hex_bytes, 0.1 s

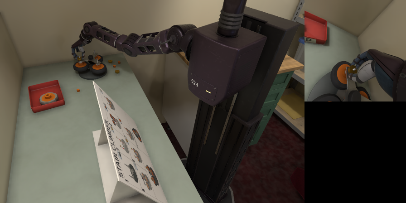R -395 640 1117, 1 100 -1, -97 1 25, 18, tips 11 24 104, 20 55 105, 5 54 104, -9 34 52, -18 33 47. Base. Camera 746, 2 65 76, 100 -2 0

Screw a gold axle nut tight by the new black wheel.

8008008008017FFABDF6E80C8027FF8008008008008008008008008007FA7F67F2800800800
